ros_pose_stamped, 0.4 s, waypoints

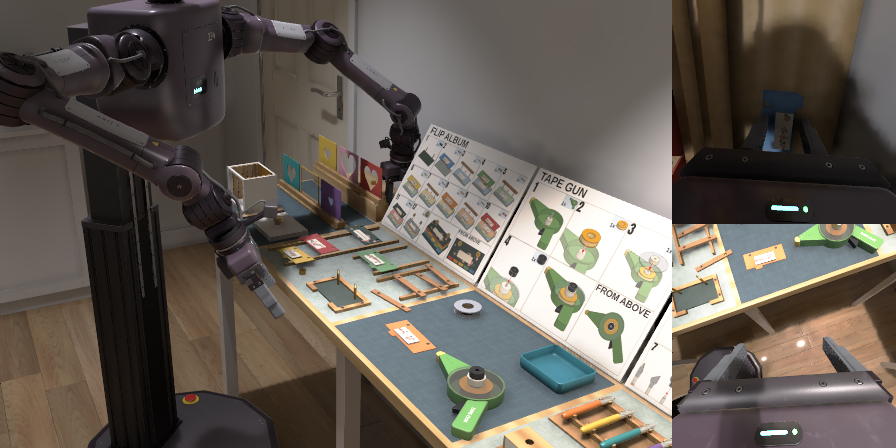R 420 -332 146, 44 25 -86, 50 -86 0, 110. L 439 553 19, -9 9 -99, 71 70 0, 44. Camera 899 -1435 771, -29 88 -38, 95 31 0
right_pose: {position: {x: 0.4200, y: -0.3318, z: 0.1456}, orientation: {x: -0.932, y: -0.252, z: -0.251, w: 0.066}}
right_gripper: {position: 0.1100}
left_pose: {position: {x: 0.4388, y: 0.5533, z: 0.0185}, orientation: {x: -0.387, y: -0.920, z: -0.023, w: 0.059}}
left_gripper: {position: 0.0444}

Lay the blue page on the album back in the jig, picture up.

right_pose: {position: {x: 0.4197, y: -0.3318, z: 0.1454}, orientation: {x: -0.932, y: -0.251, z: -0.252, w: 0.066}}
left_pose: {position: {x: 0.4391, y: 0.5536, z: 0.0156}, orientation: {x: -0.387, y: -0.920, z: -0.024, w: 0.058}}
left_gripper: {position: 0.0234}
